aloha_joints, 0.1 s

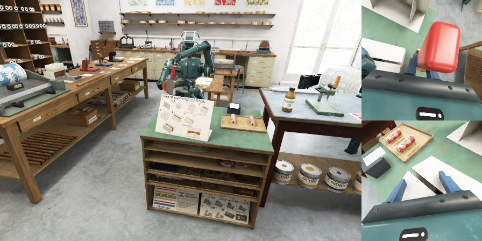R joints 63 6 -73 92 -144 55 33, 506 179 140, 51 64 -57, 79 -62 0, 84. L joints 144 -5 -128 85 -64 49 81, 527 -76 324, 61 -11 -78, 0 -99 13, 22. Torso joints 375. Base. Camera 2308 338 786, -88 -17 -44, -19 98 1
[2.521, -0.090, -2.227, 1.488, -1.125, 0.847, 1.409, 0.20, 1.108, 0.099, -1.276, 1.613, -2.517, 0.966, 0.578, 0.76, 0.375, 0.000, 0.000, 0.000]

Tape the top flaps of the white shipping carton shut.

[2.454, -0.159, -2.195, 1.466, -1.218, 0.934, 1.460, 0.00, 1.048, 0.087, -1.299, 1.602, -2.629, 0.962, 0.649, 0.76, 0.374, 0.000, 0.000, 0.000]
